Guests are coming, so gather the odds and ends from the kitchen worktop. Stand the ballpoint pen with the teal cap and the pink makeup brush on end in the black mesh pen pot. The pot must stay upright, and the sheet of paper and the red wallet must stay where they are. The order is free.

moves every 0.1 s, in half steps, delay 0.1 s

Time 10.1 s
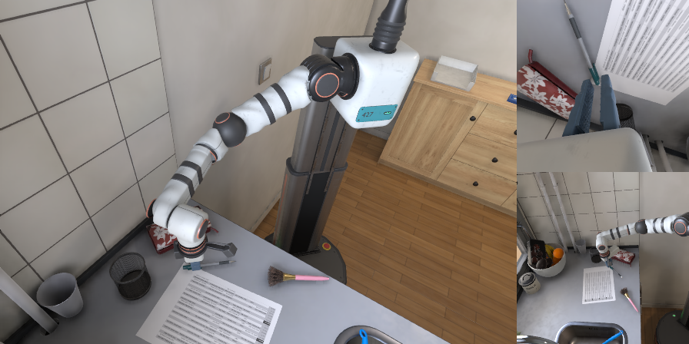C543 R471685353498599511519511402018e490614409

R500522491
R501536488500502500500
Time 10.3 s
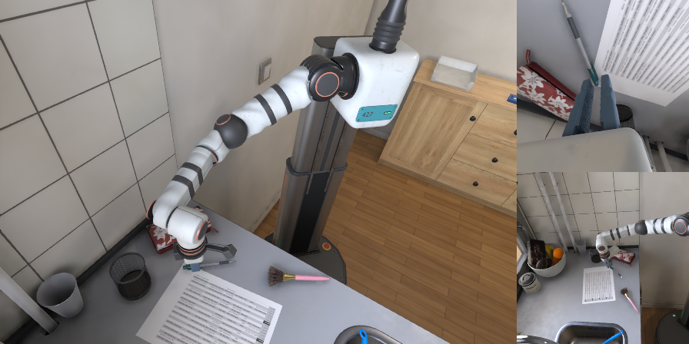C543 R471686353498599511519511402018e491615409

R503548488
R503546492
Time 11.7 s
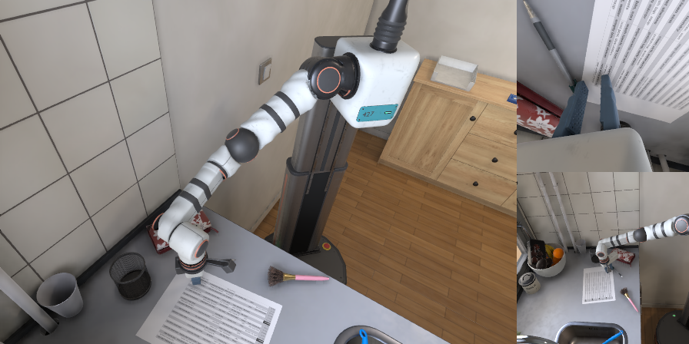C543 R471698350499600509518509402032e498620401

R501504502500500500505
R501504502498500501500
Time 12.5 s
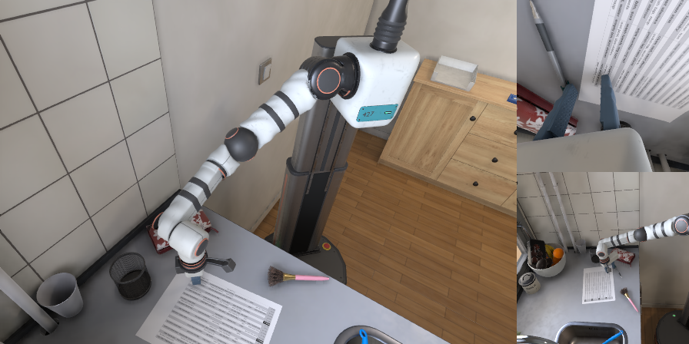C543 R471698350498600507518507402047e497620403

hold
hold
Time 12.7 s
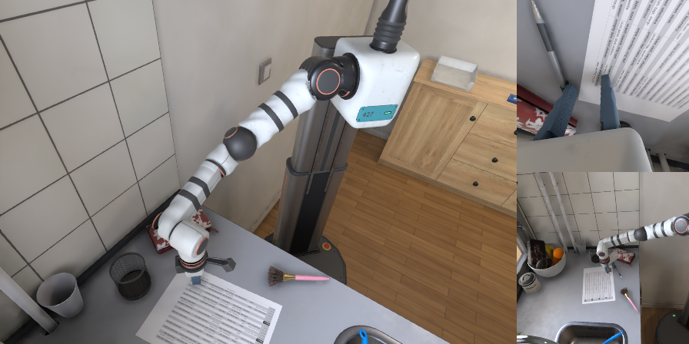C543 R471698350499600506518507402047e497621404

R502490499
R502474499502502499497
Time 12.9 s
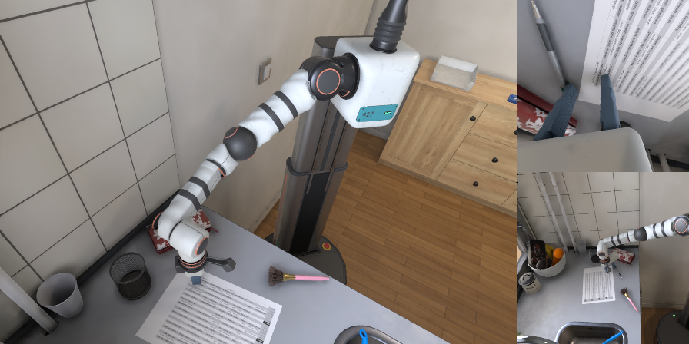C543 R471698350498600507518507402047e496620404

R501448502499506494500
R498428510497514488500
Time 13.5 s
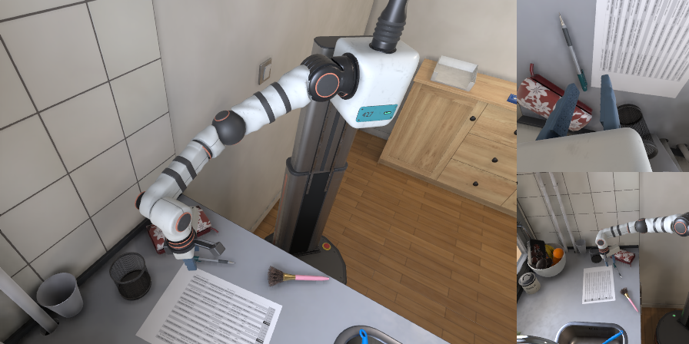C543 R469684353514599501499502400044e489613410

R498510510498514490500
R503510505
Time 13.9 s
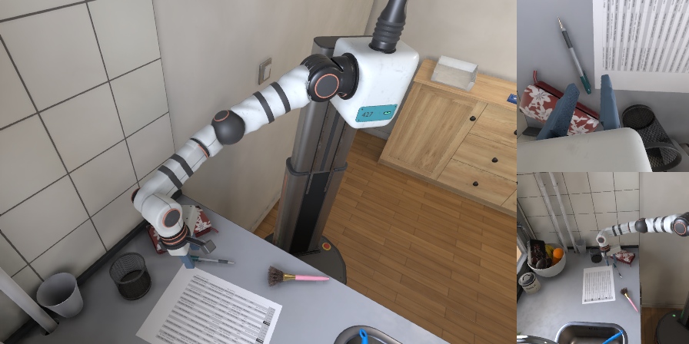C543 R468686355521598498491500400044e489613411

R501498502
hold
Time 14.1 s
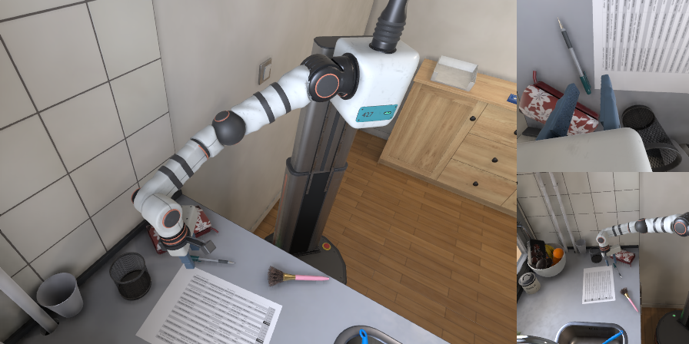C543 R468686355521598498491500400044e489613410

hold
hold
R502506514500500500485
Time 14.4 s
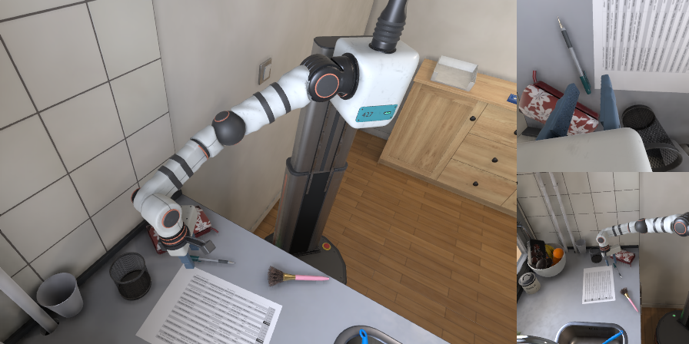C543 R468686355521598498490500400044e489613410

R502516528
R500528538
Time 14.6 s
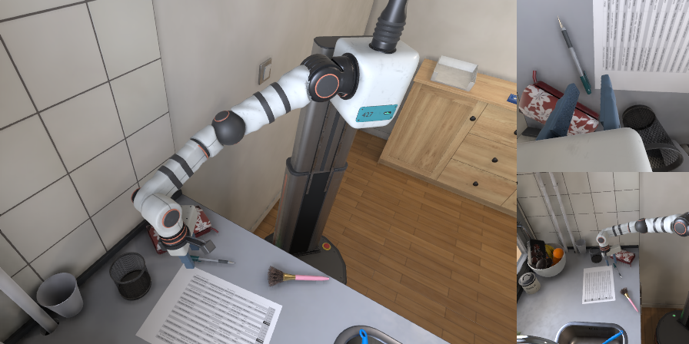C543 R468688357521598498490500400039e489613413

R499536540
R501536530
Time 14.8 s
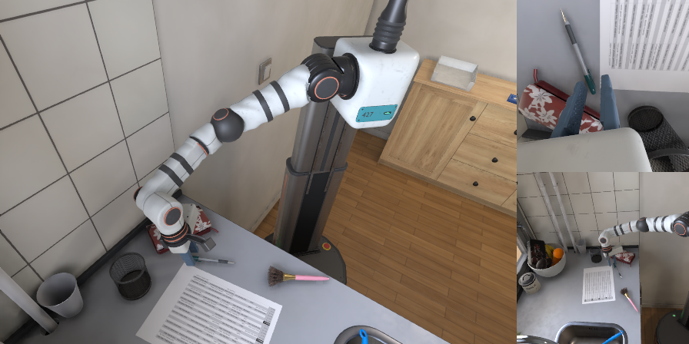C543 R467690360521598498490500400029e488613414

R502530519
R502520508
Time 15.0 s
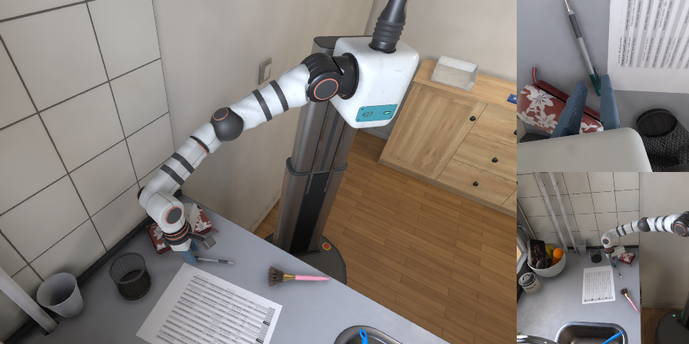C543 R467695364521598498490500400029e489616416

R504512503
hold
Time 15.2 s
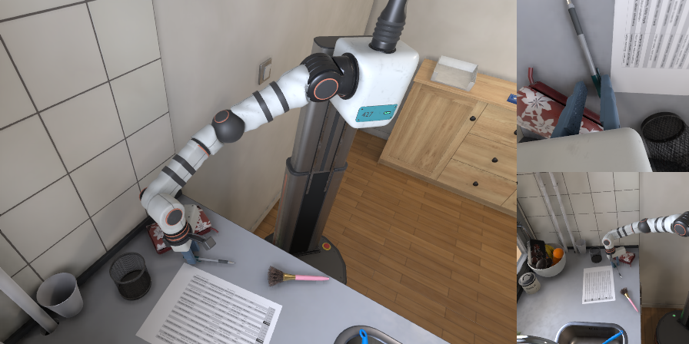C543 R467697364521598498491500400029e489616416

R503500501
R503500501501500502471
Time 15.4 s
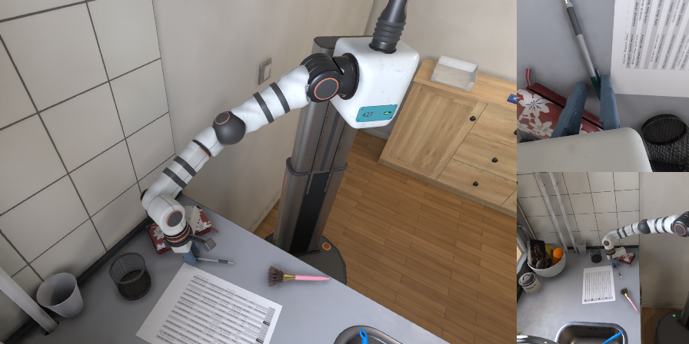C543 R467698364521598498491500400029e490617415

R504500503
hold
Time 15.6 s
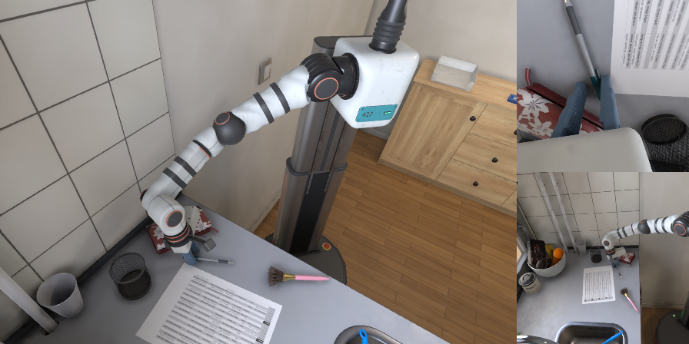C543 R467698364520598498491500400029e490617415

hold
hold
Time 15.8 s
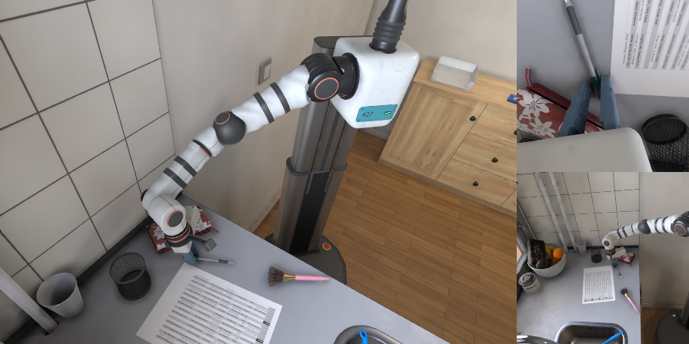C543 R467698364520598498491500400015e490617415

hold
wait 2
R502488499
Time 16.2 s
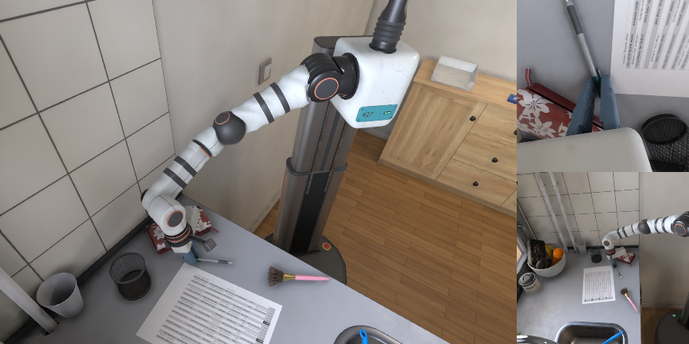C543 R467698364520598498491500400014e490617415

R502476495
R500462487
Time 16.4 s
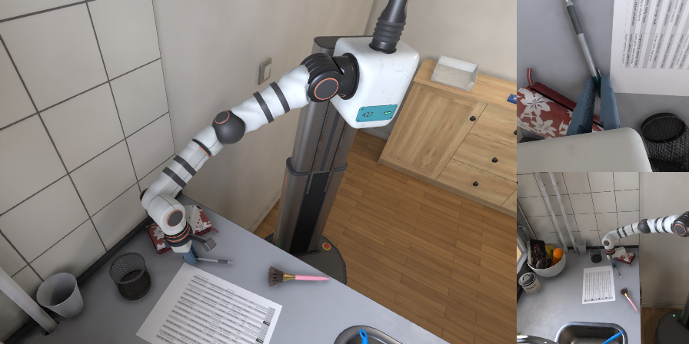C543 R467696364520598499490501400014e489616415

R499452478
R500456476
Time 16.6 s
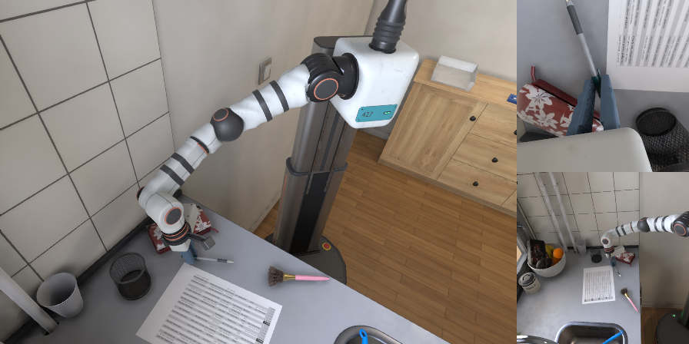C543 R466692362520598499490501400014e488614415

R499468478
R500480485
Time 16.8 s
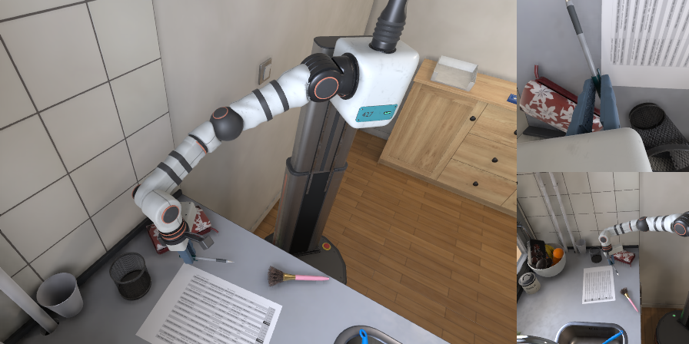C543 R466687358520598499491501400014e488612413

R501490493
hold
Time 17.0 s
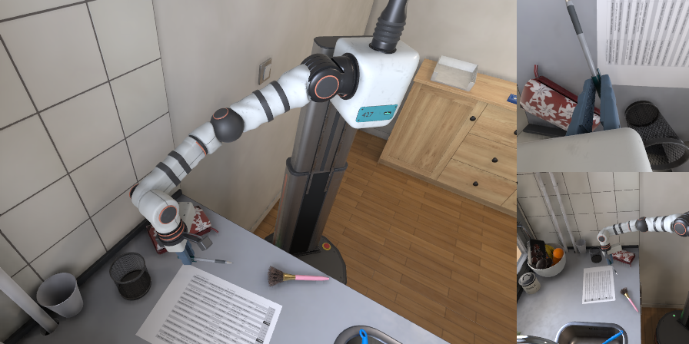C543 R465686357520598499491501400014e488612412

hold
hold
hold
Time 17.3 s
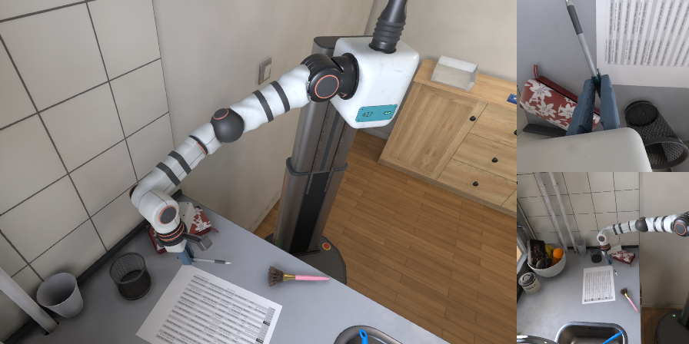C543 R465686357520598499491500400014e488612411

R503482488499500503500
R500462471498498505500
R489438457499496516500
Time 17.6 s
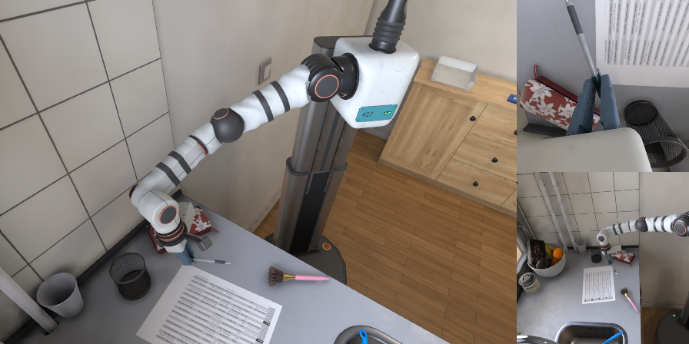C543 R465683355519598498491500400014e489611410

R472420445497492528500
R455414446496490539500
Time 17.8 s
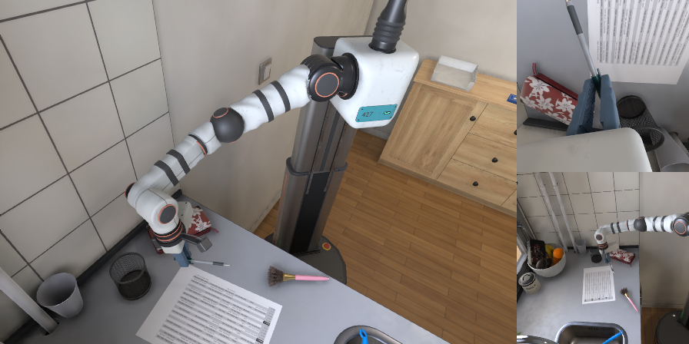C543 R463676350512599498493499400014e489608407

R440414451495488546500
R430418458495486551500
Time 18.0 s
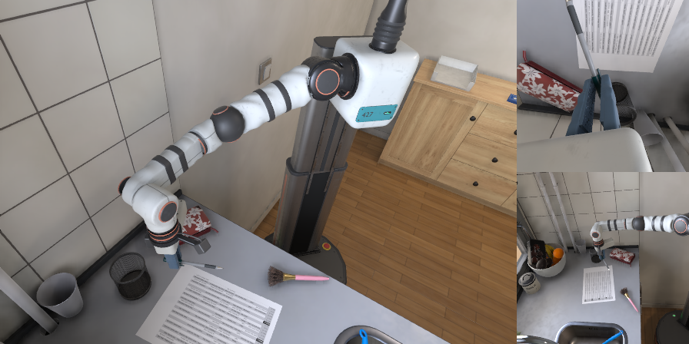C543 R459669345501600497497497400014e489606405

R426422464495486555500
R425428471495488555500
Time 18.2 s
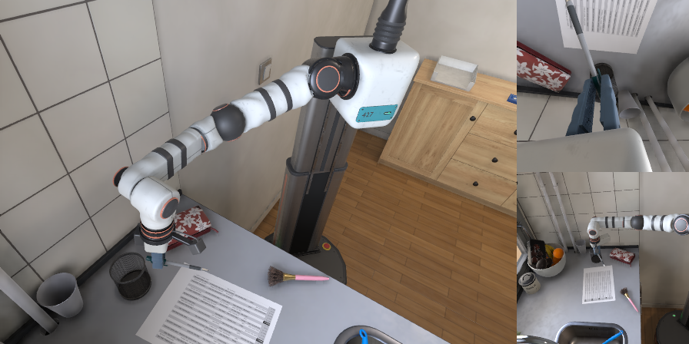C543 R451660340483598495503496400014e489604403

R421434477495486555500
R419440487495486555500
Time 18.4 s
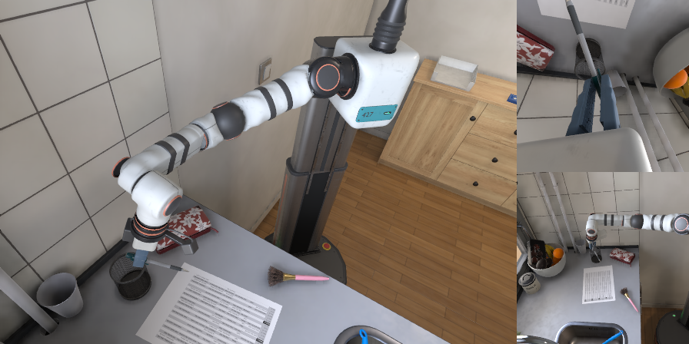C543 R440650336459591492510496401014e489602402

R421448497495486555500
R435468508497488546500
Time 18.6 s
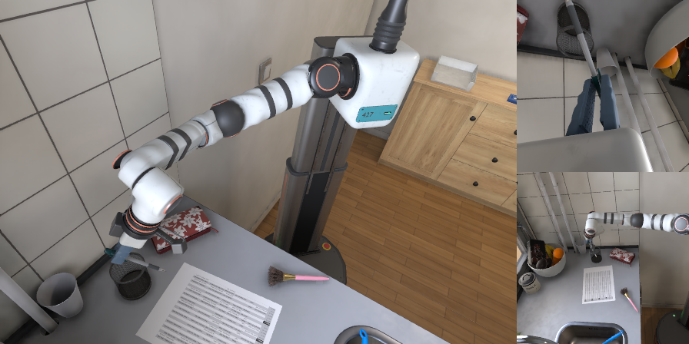C543 R431644335442580488516497401014e487600405

R450484517497492532500
R466498522499494521500
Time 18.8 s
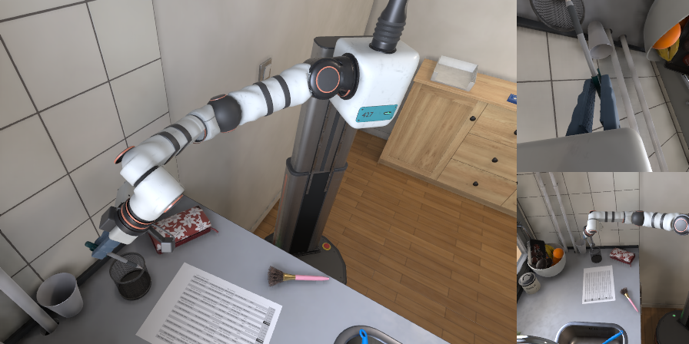C543 R424641336430570485520499402014e485598408

R481508525500496513500
R492510521
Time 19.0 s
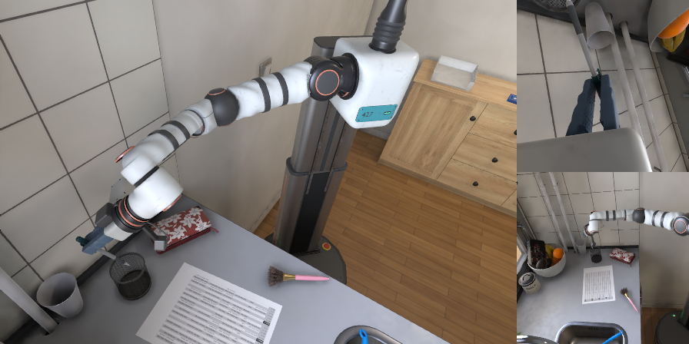C543 R420641338426565483522499402014e484595410

R499508516
R501504511500500500500
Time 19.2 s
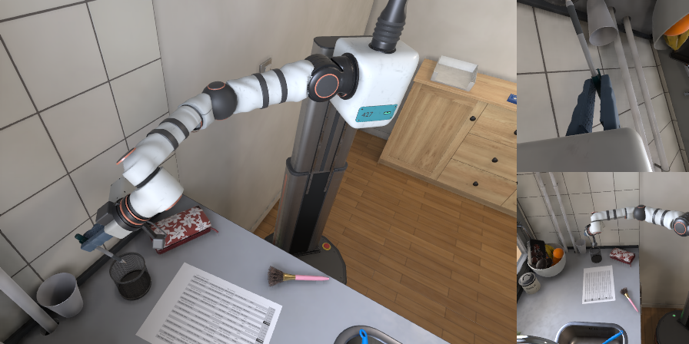C543 R419643340425564483522500402014e484593411

R502502508
hold
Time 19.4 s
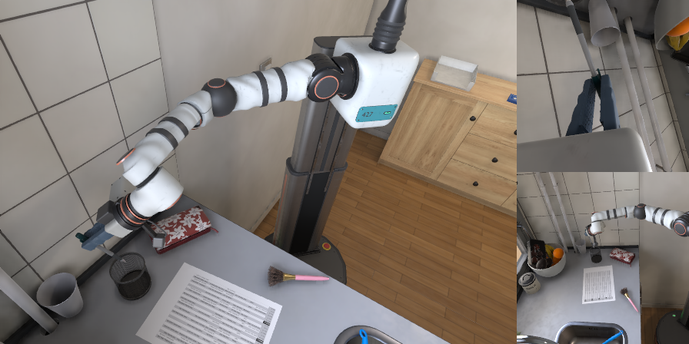C543 R419643341425564483522500402014e483592411

hold
hold
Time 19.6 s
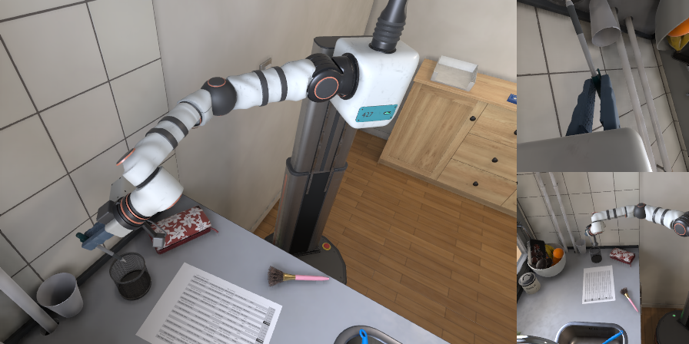C543 R419643341425564483522500403014e483592411

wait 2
R504500505
hold
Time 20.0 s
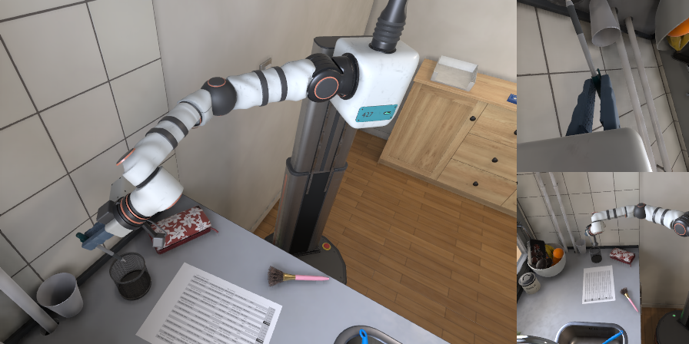C543 R419643341425564483522500402014e483592411

R504498505
hold
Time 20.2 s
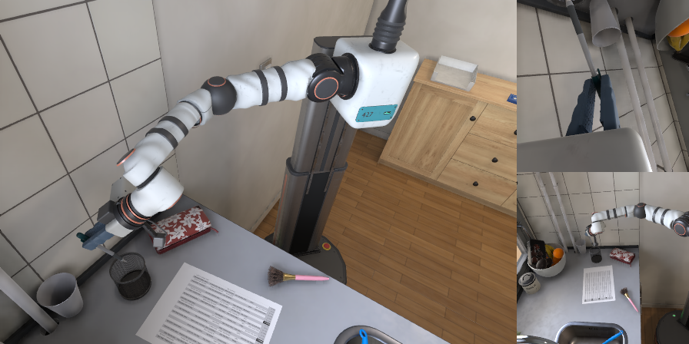C543 R419643341425564483522500402014e483591411

hold
R506514504
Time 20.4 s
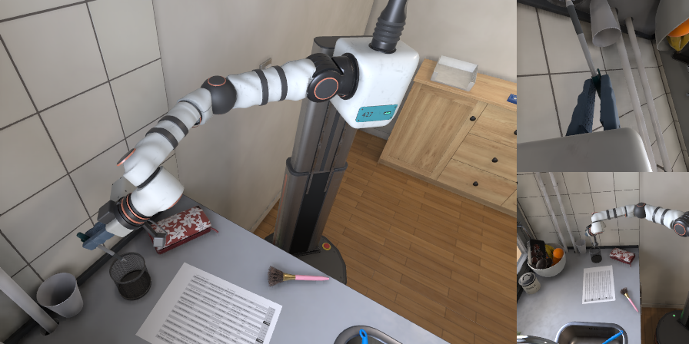C543 R419643341425564483522500403014e483591411

R511532506
R516552506
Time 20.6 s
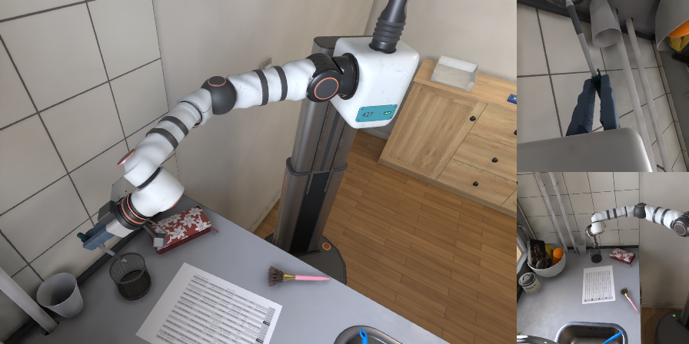C543 R420646341425564483522500402014e483593411

R519566507
R520572506
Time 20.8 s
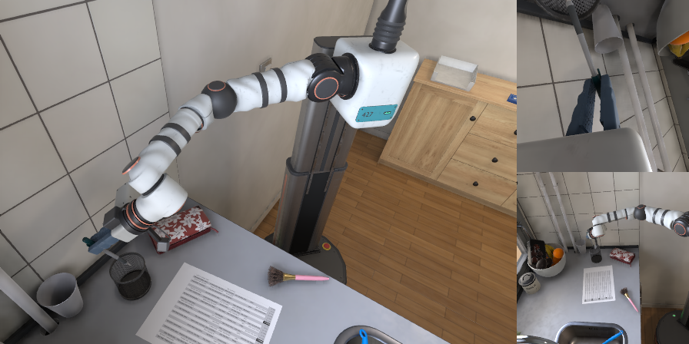C543 R421652342425564483522500403014e484599412

R520570506
R518560505
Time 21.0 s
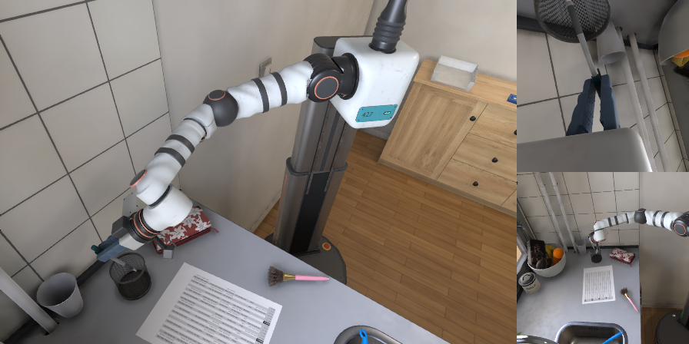C543 R423661342425564483522500403014e486604412

R513546505
R511530504
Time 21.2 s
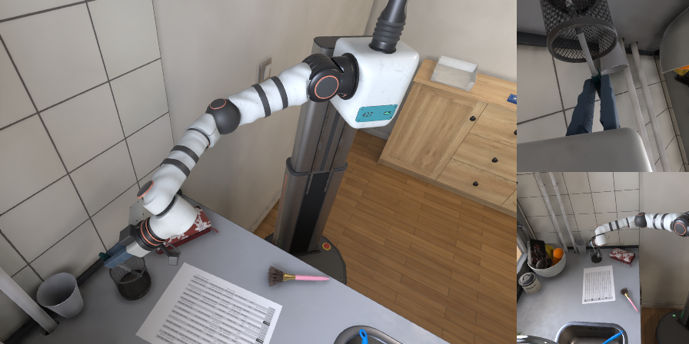C543 R424667343425564483522500403014e487608411

R508518503
R504510503
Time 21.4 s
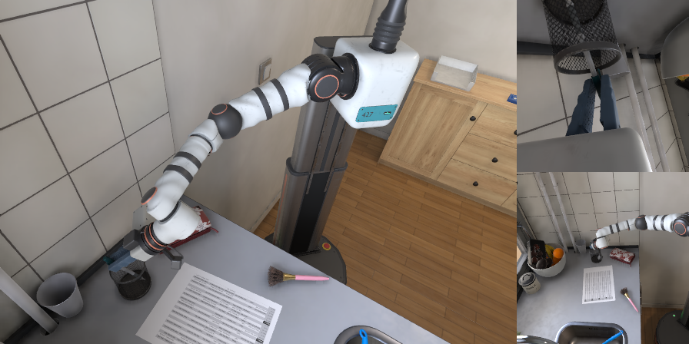C543 R425670343425564483522500403014e488610411

hold
R504500503
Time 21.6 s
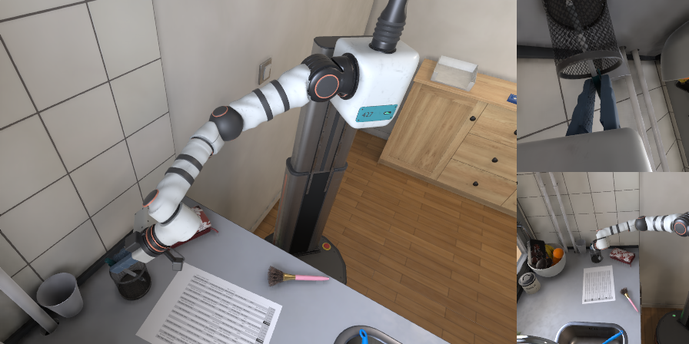C543 R425671343425564483522500402014e488611411

hold
hold
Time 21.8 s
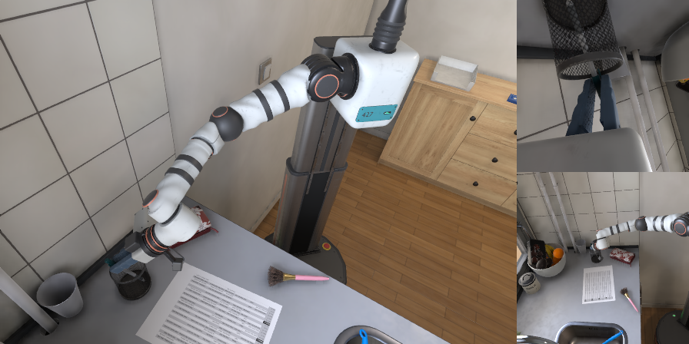C543 R425671343425564483522500402014e488611411

R503498501500498500510
R503498501500498500509
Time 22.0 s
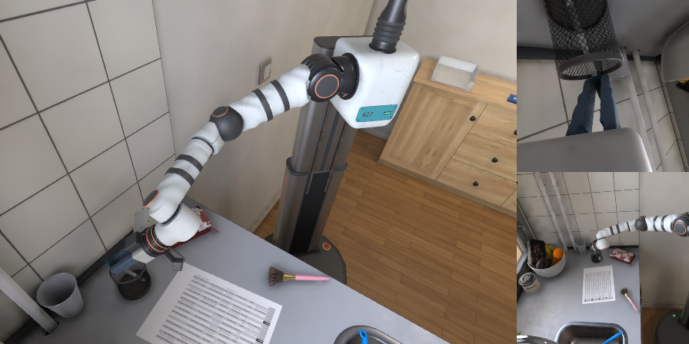C543 R425671343425564483522500403014e488610411

hold
hold
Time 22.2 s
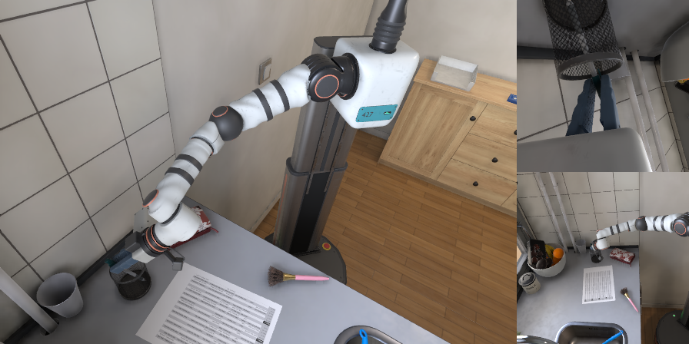C543 R425671343425564482523500403019e488610411

hold
hold
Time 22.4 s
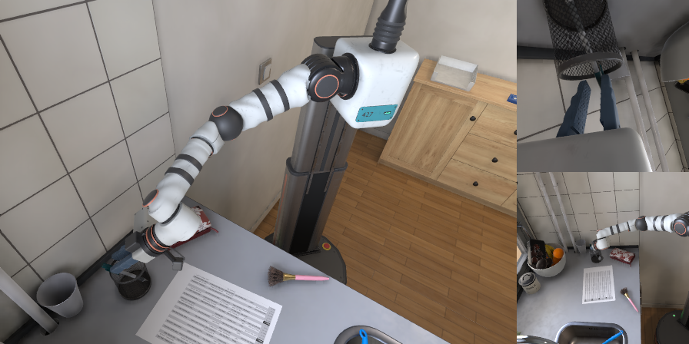C543 R425671343425564482523500403023e488610411

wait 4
R503496501
hold
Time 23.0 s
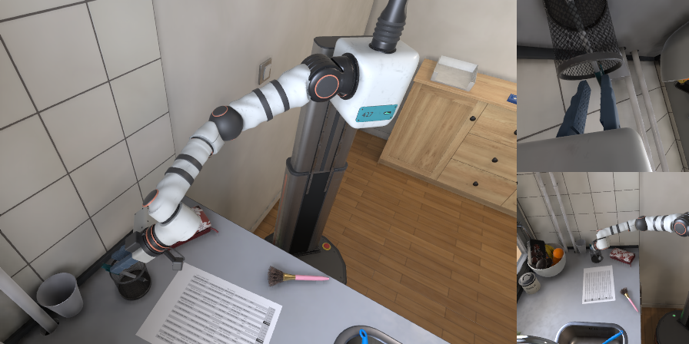C543 R425671343425564482523500403023e488610411

R503498501
hold
hold
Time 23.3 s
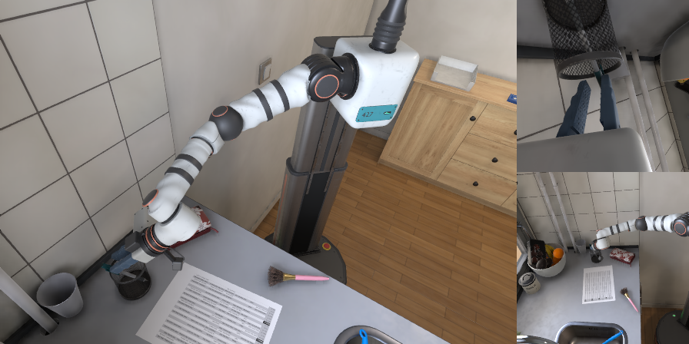C543 R425671343425564482523500403023e488610411

R512488501
R521476503
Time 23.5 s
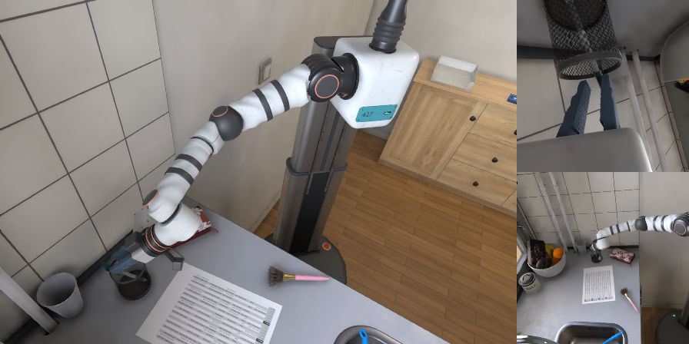C543 R426671343425564482523500403023e488610411

R533458504
R548448504500502500512
